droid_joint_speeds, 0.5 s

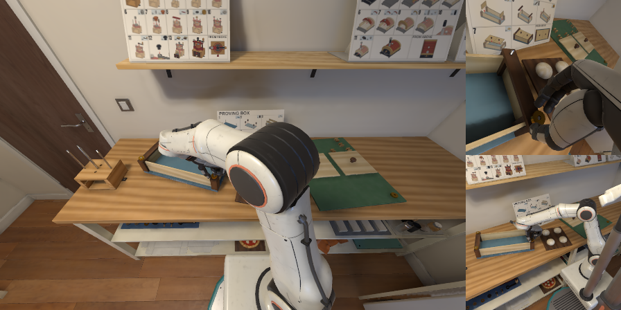R joints -44 19 103 -63 90 96, 512 253 1017, -1 -1 -100, 44 -90 0, 30, tips 21 41 176, 33 92 178, 9 92 178, -14 56 93, -30 55 83. Torso joints 544. Base. Head 0 44. Camera 23 158 1615, 72 0 -69, 0 -100 0

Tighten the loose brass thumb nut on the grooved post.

[0.20, -0.55, 0.71, 0.16, -1.56, -0.85, 0.78, 0.000, 0.000, 0.000, 0.000, 0.000, 0.000, 0.000, 0.000, 0.000, 0.000, 0.001, 0.002, 0.000, 0.001, 0.002, 0.000, 0.000, 0.000, 0.000, 0.00, 0.00]
